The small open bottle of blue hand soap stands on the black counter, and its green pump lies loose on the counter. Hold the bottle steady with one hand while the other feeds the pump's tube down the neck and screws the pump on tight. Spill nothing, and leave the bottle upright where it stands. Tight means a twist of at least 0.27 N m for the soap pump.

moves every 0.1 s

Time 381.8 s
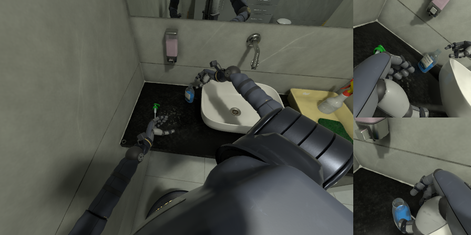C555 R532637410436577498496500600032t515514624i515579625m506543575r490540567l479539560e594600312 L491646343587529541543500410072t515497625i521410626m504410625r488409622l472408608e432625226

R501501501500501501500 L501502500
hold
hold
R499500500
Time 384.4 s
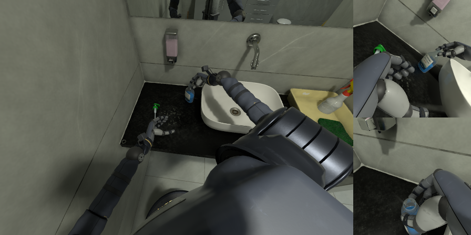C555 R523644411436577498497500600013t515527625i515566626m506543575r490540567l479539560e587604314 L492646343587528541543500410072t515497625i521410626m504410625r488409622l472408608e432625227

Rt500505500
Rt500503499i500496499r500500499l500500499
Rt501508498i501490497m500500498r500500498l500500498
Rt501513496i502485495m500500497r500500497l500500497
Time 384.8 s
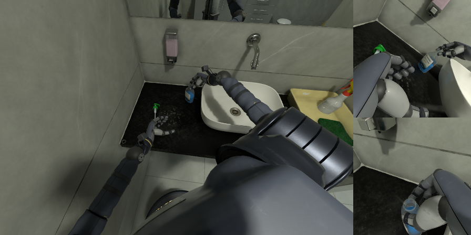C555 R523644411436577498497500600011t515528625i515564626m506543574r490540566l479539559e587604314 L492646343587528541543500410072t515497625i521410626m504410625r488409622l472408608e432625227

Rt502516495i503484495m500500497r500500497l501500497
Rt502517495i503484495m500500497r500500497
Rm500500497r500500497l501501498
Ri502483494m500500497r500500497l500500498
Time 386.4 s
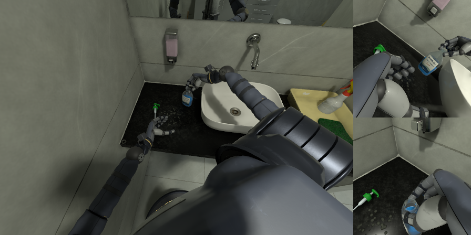C555 R518637396442577474459499591010t515529624i515563625m506545563r490542556l478542551e591601314 L492646343587528541543500410072t515497625i521410626m504410625r488409622l472408608e432625227

R490500477499482500500
R490500476499481500500
R490500476500481500500
R490499476500482500500
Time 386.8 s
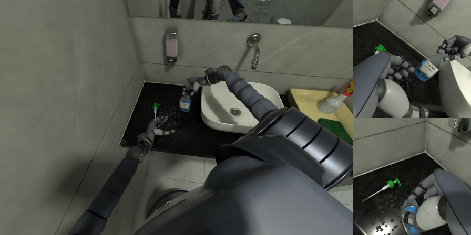C555 R514637385451577459435500576010t515529624i515563625m506545563r490543556l478542551e589601316 L492646343587528541543500410072t515497625i521410626m504410625r488409622l472408608e432625227

R490499476500482500500
R490499476500482500500
R490500476499482500500
R490500476499482500500
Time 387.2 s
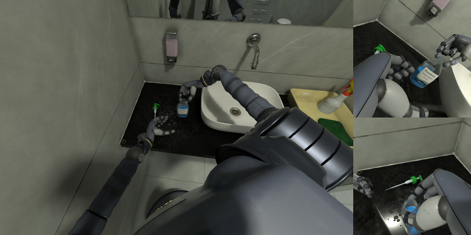C555 R510637374464577447417500556010t515529624i515563625m506545563r490543556l478542551e587601318 L492646343587528541543500410072t515497625i521410626m504410625r488409622l472408608e432625227

R489499476500482500500
R489499476500482500500
R490499476500482500500
R490500476499482500500
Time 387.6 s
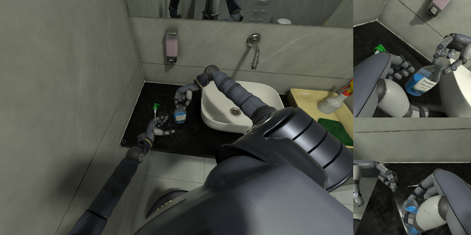C555 R506637363480577440405500532010t515529624i515563625m506545563r490543556l478542551e583602321 L492646343587528541543500410072t515497625i521410626m504410625r488409622l472408608e432625227

R491503480499485500500
R493505485500489500500
R497507492500494500500
R499509497
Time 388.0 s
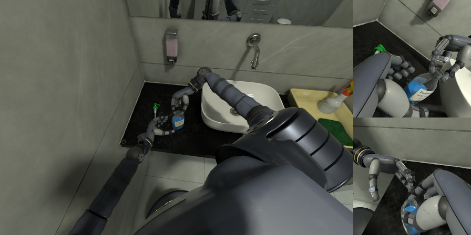C555 R504640356491577437401500515010t515529624i515563625m506545563r490543556l478542551e579603322 L492646343587528541543500410072t515497625i521410626m504410625r488409622l472408608e432625227

R500510500
R500509500
R500507500
R500505500
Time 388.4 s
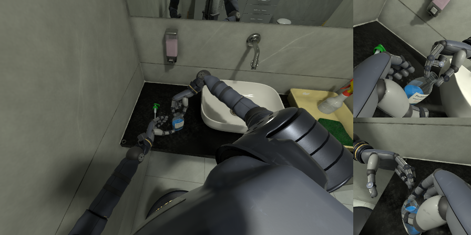C555 R504644356491577436401500515010t515529624i515563625m506545563r490543556l478542551e578605322 L492646343587528541543500410072t515497625i521410626m504410625r488409622l472408608e432625227

hold
hold
R500500500
hold
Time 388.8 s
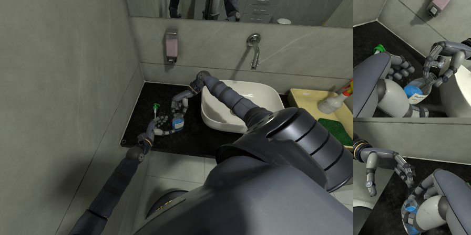C555 R504644356491577437401500515010t515529624i515563625m506545563r490543556l478542551e578605322 L492646343587528541543500410072t515497625i521410626m504410625r488409622l472408608e432625227

Rt501513496i502487496
Rt500504499i500496499
R500500501t500499500i500501500
Rt500498500i500502500
R501499502t500497500i500503500
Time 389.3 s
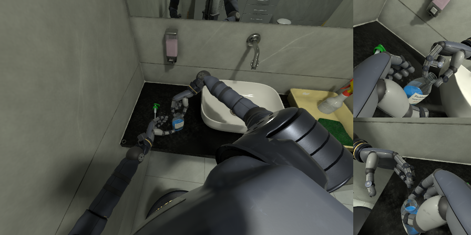C555 R504644357491577437401500515013t515527624i515565625m506545563r490543556l478542551e578605322 L492646343587528541543500410072t515497625i521410626m504410625r488409622l472408608e432625227

R502493509t500496500i500504500
R500487519501500500500t500489500i500511500m500499505r500500503l500498504
R488490528506498500500t500489500i500511500m500498507r500499503l500499503
R475498532511495500500i500508500m500499507r500498507l501498505
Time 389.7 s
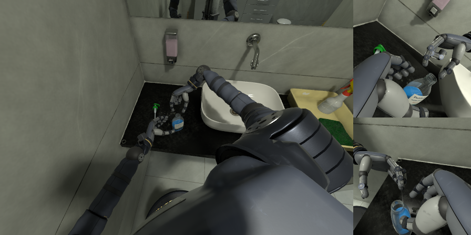C555 R502641364491579439401500514027t515518624i515576625m506544568r490542558l478541554e573603327 L492646343587529541543500410072t515497625i521410626m504410625r488409622l472408608e432625227

R464507532515494499500m500500506r500499504l500500503
R459513529517494499500r500500504l500500503
R457516526518494499500r500500502l500500502
R457517526519493499500m500500501r500500502
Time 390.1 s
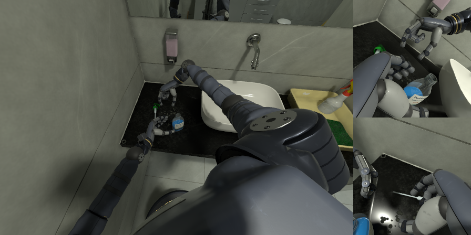C555 R486646378497591458400499504032t515514624i515579625m506543573r490541563l478540557e555601334 L492646343587528541543500410072t515497625i521410626m504410625r488409622l472408608e432625227

R457517526519493500500r500500502
R459517525518494500500l501500501
R469513519513495499500r500499501
R481508512509497500500r500499501
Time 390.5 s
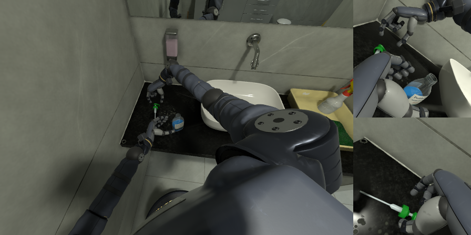C555 R471653388501598479400500495032t515514624i515579625m506543574r490541565l479540559e536596338 L492646343587528541543500410072t515497625i521410626m504410625r488409622l472408608e432625227

R492504505l500499501
R499502501502500500500
hold
hold
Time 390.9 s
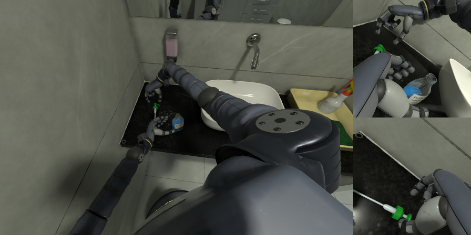C555 R468654391501599485400500493032t515514624i515579625m506543574r490540566l479539560e534596339 L492646343587528541543500410072t515497625i521410626m504410625r488409622l472408608e432625227

R499505499501500500500 L499504504500500502500
R500512499502500500500 L500509508499500504500
R500519498503500500500 L504514513497500505500
R500523497503500501500 L508517517497500506500
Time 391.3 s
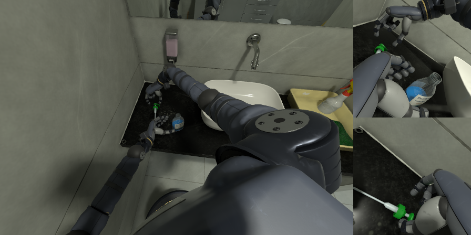C555 R468659390501599487400500493032t515514624i515579625m506543574r490540566l479539560e534597337 L492650346585533540543500410072t515497625i521410626m504410625r488409622l472408608e434625231

R500525498502500501500 L514516517
R500525499502500500500 L519513515499500502500e515493521
R500518499 L518509512e513493519
R500511499 L515506509e511495514
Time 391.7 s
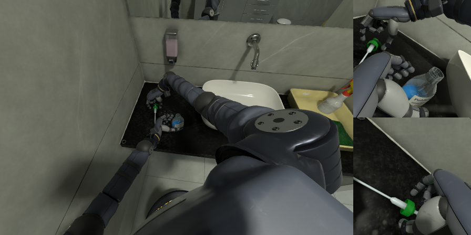C555 R467668390501599490400500493032t515514624i515579625m506543574r490540566l479539560e530599335 L498656352584537540543500410072t515497625i521410626m504410625r488409622l472408608e440622240

R500505500 L510504506
L506502504
L502501502
hold
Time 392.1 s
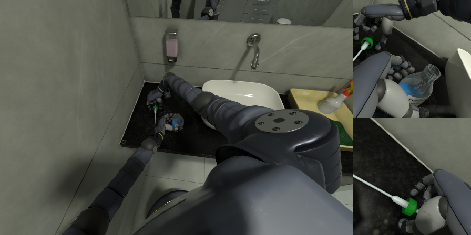C555 R468670390501599490400500493032t515514624i515579625m506543574r490540566l479539560e529599336 L502658355584537540543500410072t515497625i521410626m504410625r488409622l472408608e442621243

hold
hold
Rt500505500i500495500 Lt500496500i500503500m500505500r500505500l500505501
Ll500505501
Rt500505500i500495500 Lt500496500i500503500m500505500r500505500l500504500
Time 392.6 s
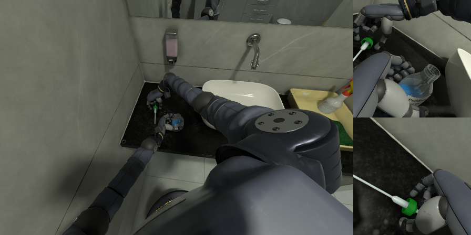C555 R468670390501599490400500493028t515516624i515576625m506543574r490540566l479539560e529599336 L502657355584537540543500410068t515495625i521412626m504413625r488412622l473413610e442621243

Rt500504500i500495500 Lt500496500i500503500m500505500r500505500l500499499
Rt500504500i500495500 Li500503500m500505500r500505500
Rt500504500i500495500 Lt500496500i500504500m500505500r500505500l499497498
Rt500504500i500495500 Lt500496500i500504500m500505500r500505500l499497498
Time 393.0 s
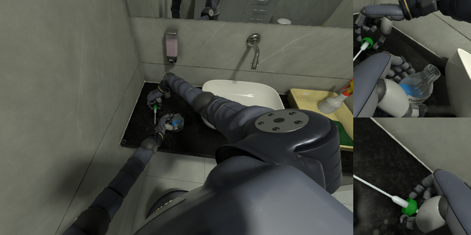C555 R468670390501599490400500493020t515522624i515570625m506543574r490540566l479539560e529599336 L502657355584537540543500410059t515491625i521416626m504419625r488418622l474417611e442621243

Rt500504500i500495500 Lt500496500i500504500m500505500r500505500l499497498
Rt500504500i500495500 Lt500496500i500504500m500505500r500505500l499492498
Rt500504499i500495499 Lt500496500i500505500m500505500r500505500
Rt501512497i502488496m500500498r500501498l500500498 Lt500496500i500505500m500505500r500505500
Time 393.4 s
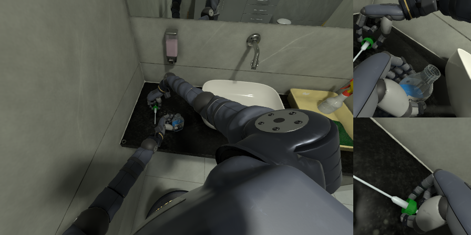C555 R468670390501599490400500493016t515524625i515567626m506543574r490540566l479539560e529599336 L502658355584537540543500410048t515486625i521421626m504425625r488425622l473414610e442621243

Rt501519494i503481493m500500497r500500497l501500497 Lt500496500i500506500m500499500r500505500
Rt501522494i503480493m500500497 Lt499500500i500506500m500499500r500505500
Ri503480493m500500497r500500497l501501497 Li500506500r500500499
Rt502522494m500500497r500500497 Li500507500r500499500
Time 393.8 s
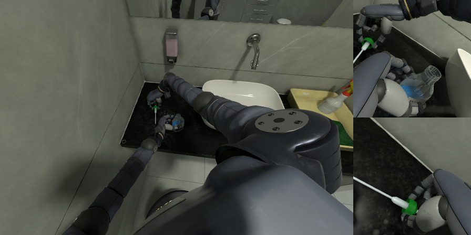C555 R468670390501599490400500493014t515525624i515565625m507544570r491540563l479539556e529599336 L502657355584537540543500410043t515485625i521429626m504426626r487429622l472410609e442621243

Rm500500497r500500497l500500498 Lt500495499i500503499m500501499r500501500
Rm500500497r500500497l500500498 Lt501486498i500506498m500504499r500501500
Lt501478496i500509497m500505499r500503499
Rm500500497r499501497l500501498 Lt501477495i500512497m500505499r500503499l500501500
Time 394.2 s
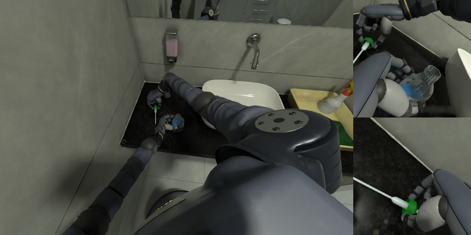C555 R468670390501599490400500493014t515525624i515565625m507544567r491540559l479540553e529599336 L502658355584537540543500410040t516483624i521429625m504428625r487428622l472410609e442621243

Li499513497m500505499
Li499514497m500506499
Rm500501498r500501499l500501499 Ll500502500
hold
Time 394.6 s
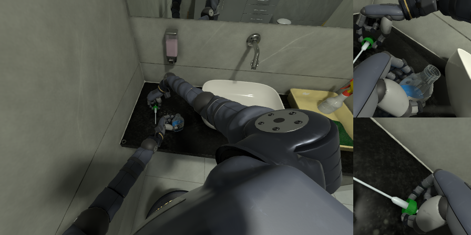C555 R468670390501599490400500493014t515525624i515565625m507544564r490541557l478541552e529599336 L502658355584537540543500410039t516482624i521429626m504428625r487428621l472412609e442621243

R500494500 L500501499
R500483500502500501500t503522493r500501499 L500502499l500501500
R501470499504500501500 L500503499
R501457499506499501500e533502502
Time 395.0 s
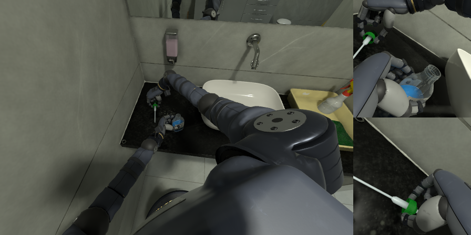C555 R468663390500600493400499493014t515526624i515565625m507545563r490542556l478541551e536601335 L502658355584537540543500410039t516482624i521429626m504428625r487428621l472414609e442621243

R501450498508498502500 Ll500502500
R503449496509498502500
R505451494512498503500
R508456491515498504500
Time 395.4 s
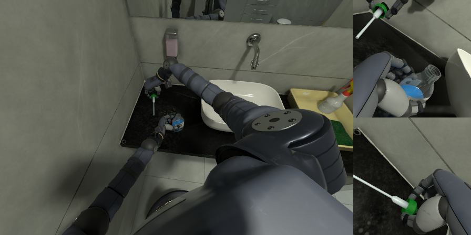C555 R469641389497600508401498490014t515526624i515565625m507545563r490542556l478541551e551600336 L502658355584537540543500410039t516482624i521429626m504428625r487428621l472416609e442621243

R511464488516498504500 Ll500501500
R512471486517497504500
R512477486517497504500
R512481486517497504500
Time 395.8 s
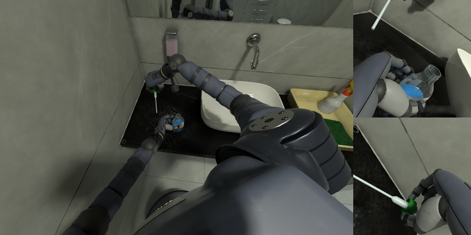C555 R474628384490594533401495486014t515526624i515565625m507545563r490542556l478541551e566600333 L502658355584537540543500410039t516482624i521429626m504428625r487428621l472417609e442621243

R513484486517497504500 Lt500478496m500506498l500501500
R514486485517497504500
R514487485517497504500
R513488486517497503500
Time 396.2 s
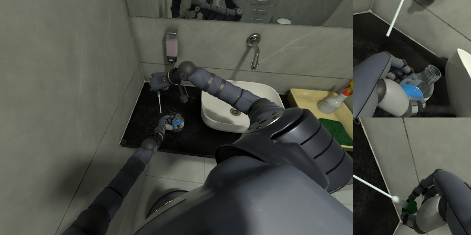C555 R479621378483581556402493480014t516526624i515565625m507545563r490542556l478541551e581598326 L502658355584537540543500410039t516483625i521430626m504428625r487429621l472418609e442621243

R513489486517497503500 Lt499478495l500501500
R513489486517497504500
R514488486517497504500
R514488486518498504500
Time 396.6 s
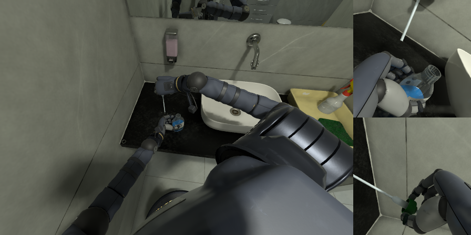C555 R485615373476563574404494474014t516526624i515565625m507545563r490542556l478541551e593595319 L502658355584537540543500410039t516483624i521430626m504428625r487429621l472418609e442621243

R514489486518498504500 Ll500501500
R514489486517497504500
R515490485517497503500
R517492484518498503500
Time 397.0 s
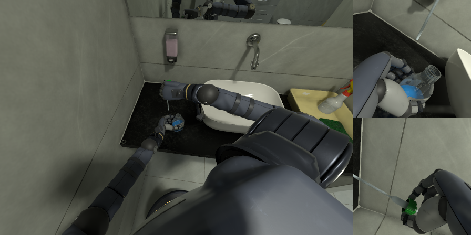C555 R491609366469540586405496468014t516526624i515565625m507545563r490542556l478541551e602595307 L502658355584537540543500410039t516483624i521430626m504428625r487429621l472419609e442621243

R521495480518498504500 Ll500502500
R527500474518498504500
R527503475515498503500
R520503481510499502500
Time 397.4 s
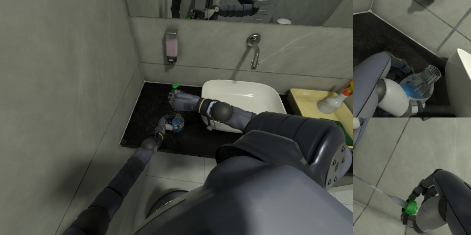C555 R500607358465518592406499465014t516526624i515565625m507545563r490542556l478541551e611595285 L502658355584537540543500410039t515483624i521430626m504428625r487429621l472421609e442621243

R510502490506499501500 Ll500502500
R503502497
hold
hold
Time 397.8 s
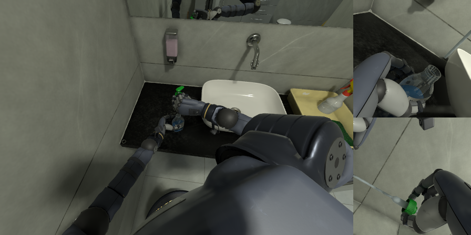C555 R504607354463510593407500463014t516526624i515565625m507545563r490542556l478541551e612595279 L502658355584537540543500410039t515482624i521430626m504428625r487428621l472423609e442621243

Ll500502500
hold
hold
R500504500
R500510499499500499500 Ll500502500
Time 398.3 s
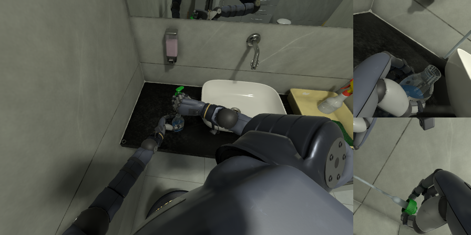C555 R504608354463510593407500463014t516526624i515565625m507545563r490542556l478541551e612595279 L502658355584537540543500410039t515482624i521430626m504428625r487428621l472425609e442621243

R500519498
R500527499
R500530500
R500531500 Lt499478495l501502500
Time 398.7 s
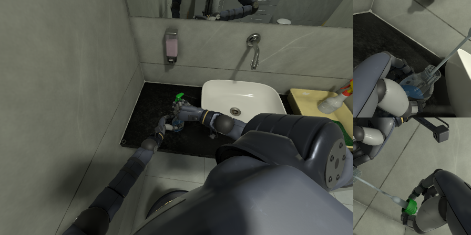C555 R504617353464511593407501463014t516526624i515565625m507545563r490542556l478541551e610598276 L502658355584537540543500410039t515482624i521430626m504428625r487428621l472426609e442621243

R500531500t501521494r500501500
R500531500
R500531500
R500530500499500499500
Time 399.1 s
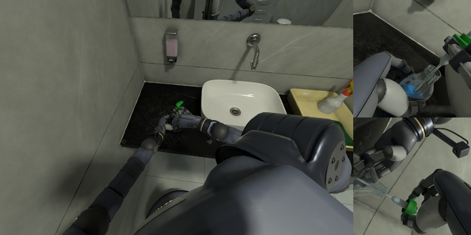C555 R504632353464511593407501463014t515526624i515565625m507545563r490543556l478541551e606603273 L502658355584537540543500410039t515482624i521430626m504428625r487428621l473428609e442621243

R500522500
R500514500 Lt501476495l500501500
R500507500
hold
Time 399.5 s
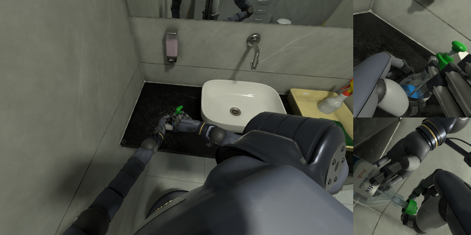C555 R504639353464512592407501463014t515526624i515565625m507545563r490543556l478541551e604606273 L502658355584537540543500410039t516482624i521430626m504428625r487428621l473429609e442621243

hold
hold
R500502501
R500504501
R500505500
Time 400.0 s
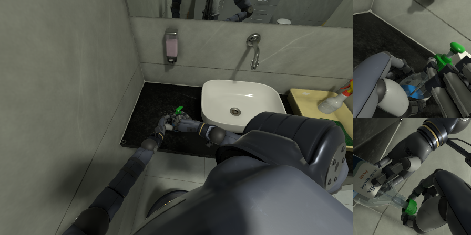C555 R504639353464512592407501463014t515526624i515565625m507545563r490543556l478541551e604606273 L502658355584537540543500410039t516482625i521430626m504428625r487428621l473429609e442621243

R500506500
R500507500
R500507500
R500506500
